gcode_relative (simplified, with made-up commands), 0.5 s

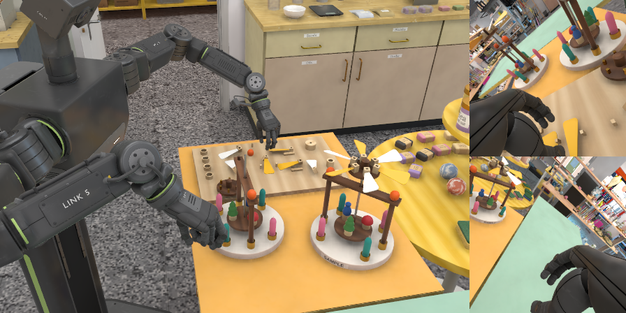R 454 -250 334, 0 0 -100, 99 17 0, 30, tips 12 18 104, 20 61 105, 6 60 105, -8 34 55, -18 33 50. L 430 462 104, 0 -1 -100, -70 71 -1, 32, tips 12 -17 104, 20 -62 105, 5 -62 105, -8 -33 55, -18 -33 50. Base. Camera 668 -802 909, -22 80 -56, 97 26 -1

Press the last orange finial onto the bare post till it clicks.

T1 G91 G1 X-0.4 Y0.2 Z0.2 A0.0 B0.0 C0.0 S30.0
T2 G91 G1 X-45.5 Y33.0 Z-33.5 A0.4 B-0.1 C-1.1 S32.4
